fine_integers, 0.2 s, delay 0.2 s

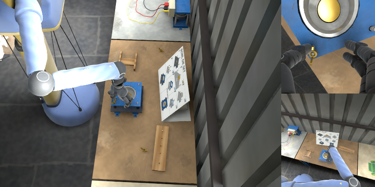R 550 -571 118, 0 0 -100, 86 -51 0, 72, tips 0 -48 177, 15 46 178, -15 47 178. Base. Camera 676 -1592 1811, 0 54 -84, 100 -1 -1
55007,-57147,11760,27266,15544,-7,7206,0,-4823,17722,1517,4604,17792,-1517,4663,17807,0,0,0

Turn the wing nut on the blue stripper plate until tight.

56750,-60769,11757,27242,15526,11,7111,0,-4786,17641,1517,4673,17865,-1517,4592,17779,-11,-1,-8
